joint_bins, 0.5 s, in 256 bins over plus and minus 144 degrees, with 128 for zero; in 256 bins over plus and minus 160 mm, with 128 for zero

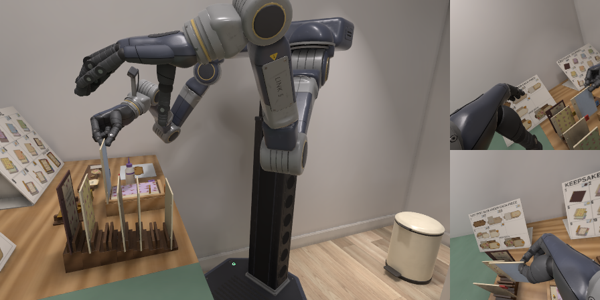R joints 49 38 -71 115 18 -66 96, 546 -88 220, 40 71 -58, 83 -54 -9, 0, tips 15 39 124, 17 51 125, 7 44 63, -10 41 57, -21 40 52. L joints 19 56 -2 83 57 -94 -23, 599 177 338, 20 -45 -87, -73 52 -44, 96, tips 15 12 123, 21 -106 124, 4 -106 125, -13 -107 122, -28 -104 102. Torso joints 594. Base. Camera 781 568 371, -69 -67 -25, -70 71 2

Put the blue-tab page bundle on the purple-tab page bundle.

134 132 133 127 147 118 126 0 128 128 128 128 128 128 128 128 128 128 128 128 128 129 127 128 128 128 128 128 128 128 255 128 128 128 128 128 128 128 128 128 128 128 128 128 128 128 129 128 128 128
